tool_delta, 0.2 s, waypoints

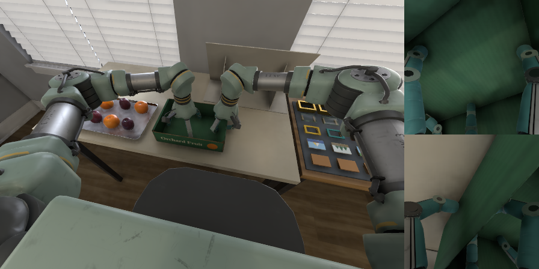R 82 508 414, -9 100 2, -98 -9 20, 42, tips 0 -30 133, 25 15 133, -24 15 132. L -69 510 419, 0 100 0, -98 0 21, 142, tips 0 82 146, 70 -41 147, -70 -42 147. Base. Head 12 54. Camera 525, 0 81 59, 100 0 0

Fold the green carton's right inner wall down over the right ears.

R499494503502501500458t500515491i475484484m525484484 L501500520500500498490t500492503i487499503m504501502 B500500500 E500500
